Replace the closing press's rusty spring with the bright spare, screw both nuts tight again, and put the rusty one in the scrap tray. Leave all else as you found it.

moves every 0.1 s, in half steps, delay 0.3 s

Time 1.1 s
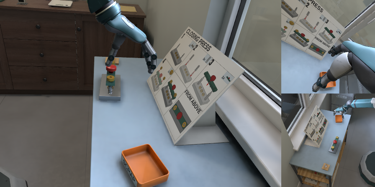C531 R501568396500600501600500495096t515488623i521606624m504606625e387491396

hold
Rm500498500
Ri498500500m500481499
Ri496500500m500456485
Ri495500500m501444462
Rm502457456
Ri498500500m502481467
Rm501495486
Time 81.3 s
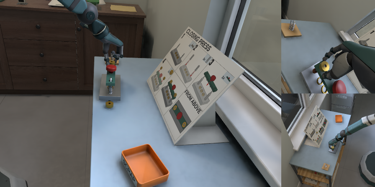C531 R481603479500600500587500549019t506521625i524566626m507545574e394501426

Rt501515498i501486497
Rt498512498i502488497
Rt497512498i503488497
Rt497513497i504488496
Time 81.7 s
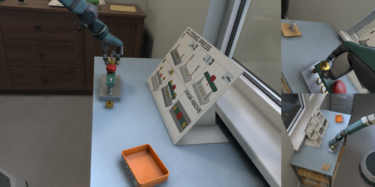C531 R481603479500600500587500549015t515523625i515563625m507545574e394501426

Rt496514497i504487496
Rt496514498i504487496
Rt497515498i504486496
Rt498516498
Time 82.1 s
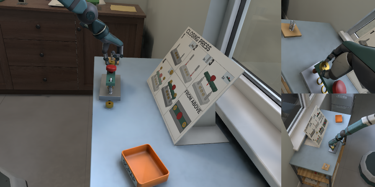C531 R481603479500600500587500549014t512524625i518562626m507545574e394501426

Ri501486496
Rt501515498i498486496
Rt496500500i504499500
Rt495497500i504502500
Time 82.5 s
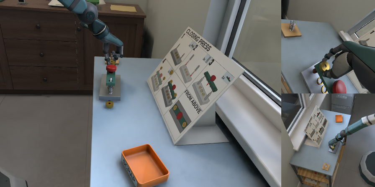C531 R481603479500600500587500549010t504527625i526560626m507545574e394501426

Rt496496500i503504500
Rt502494500i498506500
Rt509493500i491507500
Rt515493500i486507500
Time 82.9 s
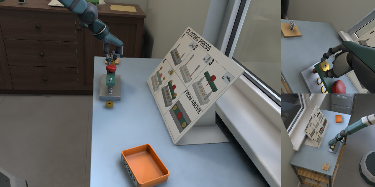C531 R481603479500600500587500549009t499527625i531559626m507545574e394501426

Rt514496500i487503500
Rt508502500i492497500
Rt504510499i498490498
Rt502515498i501486497
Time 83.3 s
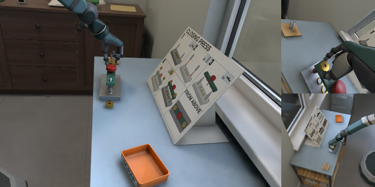C531 R481603479500600500587500549021t509520625i521567626m507545574e394501426

Rt499513498i502487497
Rt498513498
Rt497513497i503487496
Rt497513498i504487496
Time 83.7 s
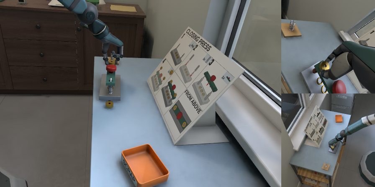C531 R481603479500600500587500549016t515523625i516563625m507545574e394501426

Rt497514498i505487496
Rt497515498i504486496
Rt498516498i503486496
Rt499516498i501486496
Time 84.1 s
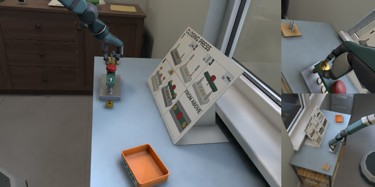C531 R481603479500600500587500549015t510524625i519562626m507545574e394501426

Ri499486496
Rt497501500i503498500
Rt496498500i504501500
Rt495497500i504503500
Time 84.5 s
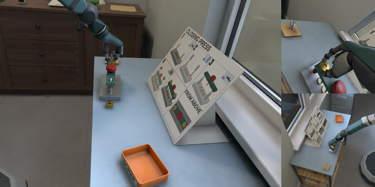C531 R481603479500600500587500549008t503528625i527559626m507545574e394501426

Rt499495500i500505500
Rt506493500i493507500
Rt513493500i487507500
Rt515494500i486505500
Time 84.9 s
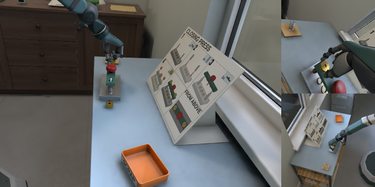C531 R481603479500600500587500549011t498526625i532560626m507545574e394501426

Rt511499500i490500500
Rt506507499i496493499
Rt503514498i500487497
Rt501515498i501486497
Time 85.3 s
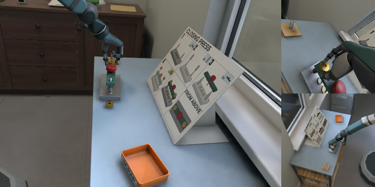C531 R481603479500600500587500549022t512519625i518567626m507545574e394501426

Rt498512498i502487497
Rt497512498i503488497
Rt497513497i504487496
Rt496514498i504487496
Rt496515498i504486496
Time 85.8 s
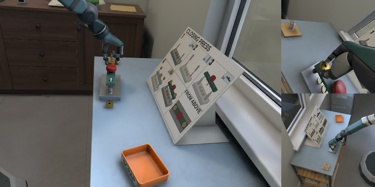C531 R481603479500600500587500549015t514524625i515563626m507545574e394501426

Rt497516498i504486496
Rt498516498i503485496
Rt500516498
Ri498486496
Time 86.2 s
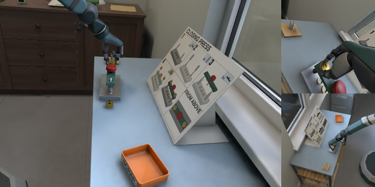C531 R481603479500600500587500549013t509525625i521562626m507545574e394501426

Rt496500500i503500500
Rt495497500i505502500
Rt497496500i503504500
Rt503493500i497506500
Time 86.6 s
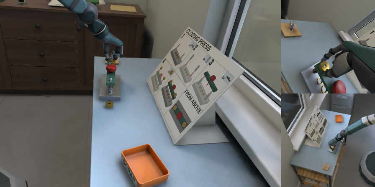C531 R481603479500600500587500549007t502529625i528558626m507545574e394501426

Rt510492500i489507500
Rt515493500i485506500
Rt513497500i488503500
Rt508504499i493496499
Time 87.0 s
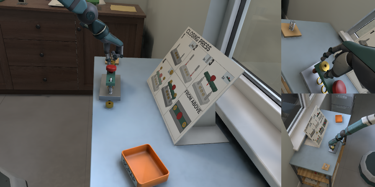C531 R481603479500600500587500549013t499525625i531562626m507545574e394501426

Rt503511498i498489497
Rt502515498i501485497
Rt498513498i502487497
Ri503488497
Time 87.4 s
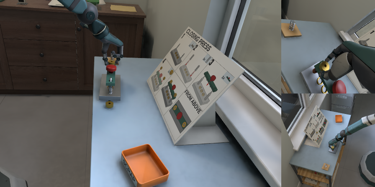C531 R481603479500600500587500549020t514520625i516567626m507545574e394501426

Rt497513497i504488496
Rt496514498i504487496
Rt496514498i504487496
Rt497515498i504486496
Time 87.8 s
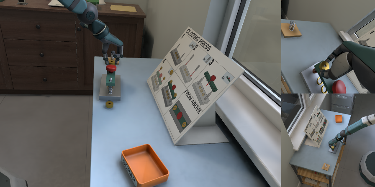C531 R481603479500600500587500549015t514523625i516563626m507545574e394501426

Rt498516498
Ri501486496
Rt501515498i499486496
Rt496501500i503499500
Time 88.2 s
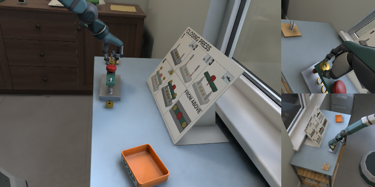C531 R481603479500600500587500549012t507525625i523561626m507545574e394501426

Rt495498500i504502500
Rt496496500i503503500
Rt500494500i499505500
Rt508492500i493507500
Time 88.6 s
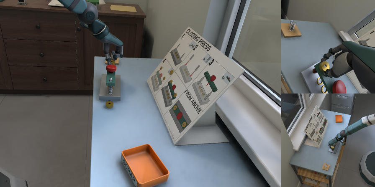C531 R481603479500600500587500549007t501529625i529558626m507545574e394501426

Rt514493500i487507500
Rt515495500i486505500
Rt510501500i491499500
Rt505508499i497491499
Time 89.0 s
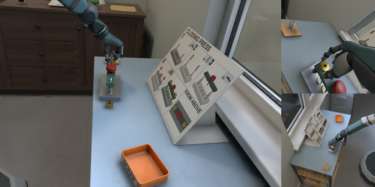C531 R481603479500600500587500549015t500523625i529563626m507545574e394501426

Rt502514498i500486497
Rt498514498i501486497
Ri502487497
Rt497513498i503487497
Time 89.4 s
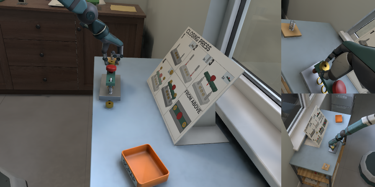C531 R481603479500600500587500549018t515521625i516565626m507545574e394501426

Ri504487496
Rt497514497i505487495
Rt496515498i505486496
Rt496516498i504486496
Rt498516498i502485496
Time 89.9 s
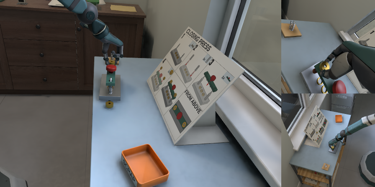C531 R481603479500600500587500549015t512524625i517563626m507545574e394501426

Rt500516498
Rt497502500i503498500
Rt496499500i503501500
Rt495497500i504503500
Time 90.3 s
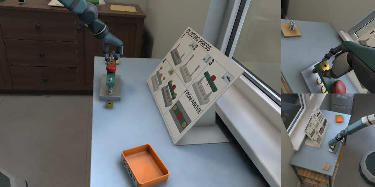C531 R481603479500600500587500549010t504527625i526560626m507545574e394501426

Rt498496500i501504500
Rt505493500i495506500
Rt512493500i488507500
Rt515494500i485506500
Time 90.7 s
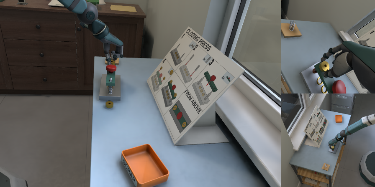C531 R481603479500600500587500549010t499527625i531559626m507545574e394501426

Rt512498500i489501500
Rt507505499i495494499
Rt503512498i499487497
Rt501515498i501485497
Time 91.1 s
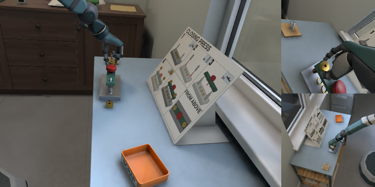C531 R481603479500600500587500549020t508520625i521567626m507545574e394501426

Rt498512498i502487497
Rt497512498i503488497
Rt497513498i504488496
Rt496514498i504487496
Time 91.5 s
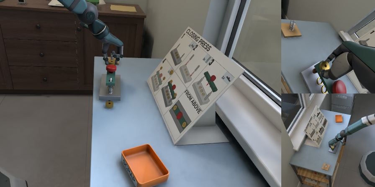C531 R481603479500600500587500549015t515523625i515563626m507545574e394501426

Rt496515498i504487496
Rt497515498i504486496
Rt498516498i503486496
Rt499516498i501485496
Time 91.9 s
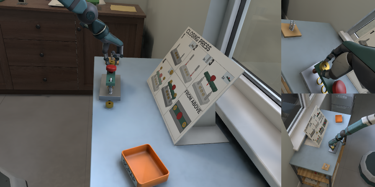C531 R481603479500600500587500549014t510524625i519562626m507545574e394501426

hold
Rt496500500i503499500
Rt495497500i504502500
Rt496496500i503503500
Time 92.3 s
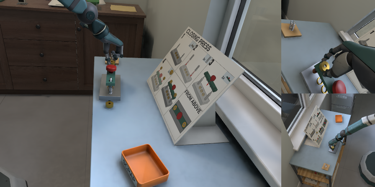C531 R481603479500600500587500549007t502529625i528558626m507545574e394501426

Rt502494500i498506500
Rt509493500i491507500
Rt515493500i486507500
Rt514496500i487503500
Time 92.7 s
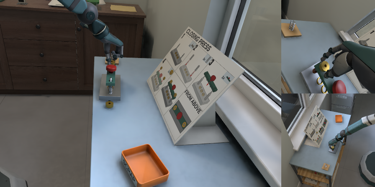C531 R481603479500600500587500549011t498526625i532560626m507545574e394501426

Rt509502499i492498499
Rt504510499i497490498
Rt502514498i501486497
Rt498513498i502487497
